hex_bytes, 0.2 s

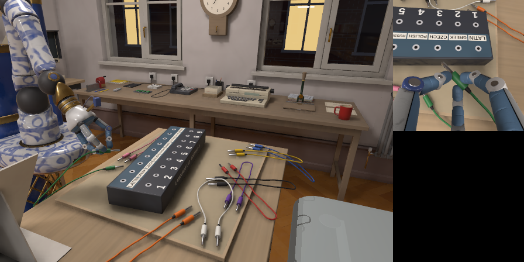R -285 344 729, 61 75 -24, -61 26 -75, 15, tips 0 -21 147, 12 4 145, -12 5 146. Base. Camera 478, 0 36 93, 100 -1 0

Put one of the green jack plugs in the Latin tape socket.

8DA7FF8137818AE455FED800800800800800800800800800800800800
